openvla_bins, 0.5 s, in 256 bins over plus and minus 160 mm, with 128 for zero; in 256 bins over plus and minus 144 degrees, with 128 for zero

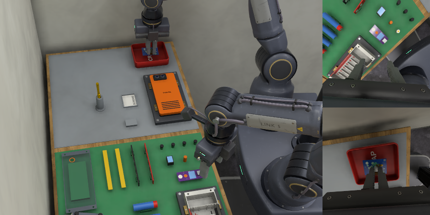R -35 -198 1554, -4 67 74, 99 -8 12, 8. L 128 147 1150, -4 67 74, 64 -55 53, 54. Base. Camera 1069, 4 -67 -74

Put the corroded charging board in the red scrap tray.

128 139 141 128 128 128 43 128 128 128 128 128 128 124 128 128 128
